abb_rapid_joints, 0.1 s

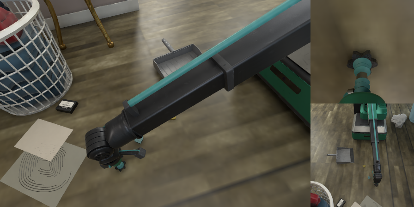R joints -6 71 243 214 0 -71 6, 931 86 8, 0 0 -100, 0 100 0, 0. Torso joints 10. Camera 801 295 579, -8 -60 -80, -96 26 -10
MoveAbsJ [-5.6,70.8,243.0,214.5,0.0,-70.8,5.6], vmax, fine, tool0;
g_MoveTo 0.0;
Set_torso [9.9];

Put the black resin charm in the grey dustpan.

MoveAbsJ [-4.8,71.5,234.7,206.4,0.0,-71.5,4.8], vmax, fine, tool0;
